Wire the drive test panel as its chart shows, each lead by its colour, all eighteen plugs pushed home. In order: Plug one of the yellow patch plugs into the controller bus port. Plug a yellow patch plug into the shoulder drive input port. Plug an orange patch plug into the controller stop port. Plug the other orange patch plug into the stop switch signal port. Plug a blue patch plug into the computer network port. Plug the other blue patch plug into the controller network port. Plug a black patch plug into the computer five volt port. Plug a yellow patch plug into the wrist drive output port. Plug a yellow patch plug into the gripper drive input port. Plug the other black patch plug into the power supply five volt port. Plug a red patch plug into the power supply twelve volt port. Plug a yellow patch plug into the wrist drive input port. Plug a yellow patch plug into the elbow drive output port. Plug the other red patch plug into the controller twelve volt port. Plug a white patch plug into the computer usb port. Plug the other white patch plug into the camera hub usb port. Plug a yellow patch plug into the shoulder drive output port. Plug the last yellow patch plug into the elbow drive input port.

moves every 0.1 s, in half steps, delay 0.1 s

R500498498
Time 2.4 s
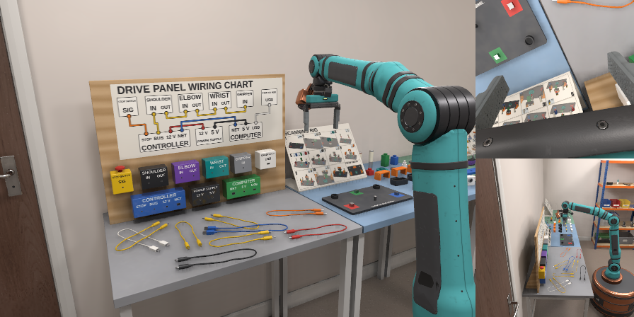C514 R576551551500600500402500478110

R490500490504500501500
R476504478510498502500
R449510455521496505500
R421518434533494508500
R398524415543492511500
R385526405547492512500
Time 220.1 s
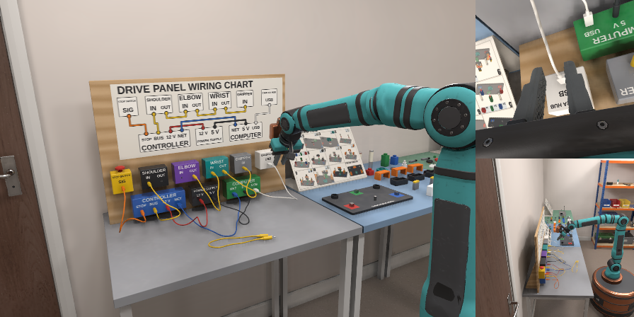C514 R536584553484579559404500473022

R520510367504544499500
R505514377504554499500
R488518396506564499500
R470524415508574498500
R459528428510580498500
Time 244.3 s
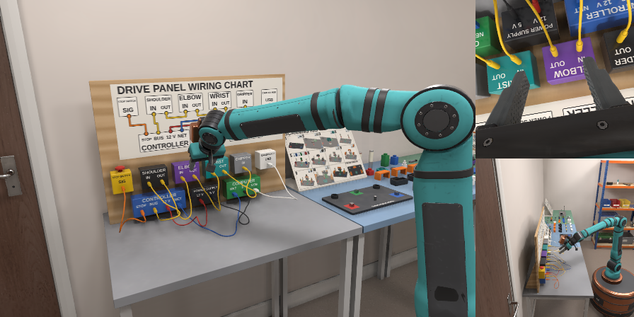C514 R464573517468566568409500458060

R583456435525500512500
R568464448520500509500
R547474465513500506500
hold
hold
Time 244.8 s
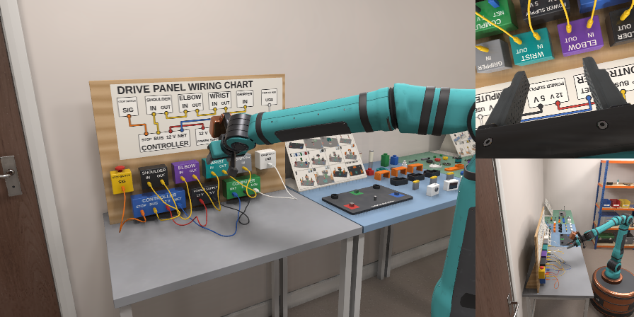C514 R480565505464551578409500458060

hold
hold
hold
hold
hold
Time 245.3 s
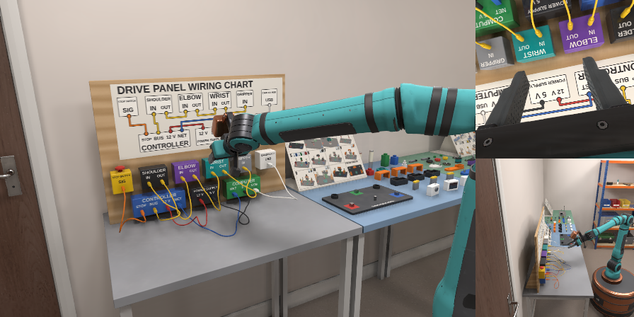C514 R481565504464550578409500458060

hold
hold
hold
hold
hold
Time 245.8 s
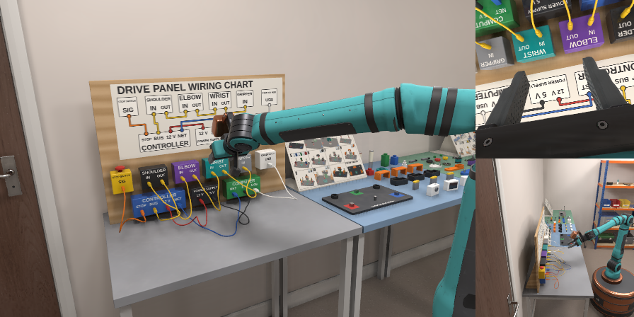C514 R481565504464550578409500458060

done
